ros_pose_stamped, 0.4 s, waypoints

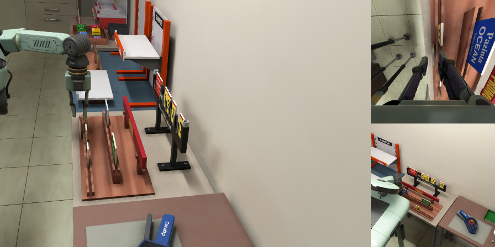R 510 112 909, 0 0 -100, 98 -17 0, 24. Base. Camera 317 -1165 1530, 39 80 -45, 91 -39 9
pose: {position: {x: 0.5100, y: 0.1117, z: 0.9093}, orientation: {x: 0.766, y: 0.642, z: -0.001, w: 0.002}}
gripper: {position: 0.0240}
base: {forward: 0.0000, left: 0.0000, turn_left: 0.000}

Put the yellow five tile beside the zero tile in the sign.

pose: {position: {x: 0.5100, y: 0.1117, z: 0.8793}, orientation: {x: 0.766, y: 0.643, z: -0.001, w: 0.002}}
base: {forward: -0.0004, left: -0.0002, turn_left: 0.000}
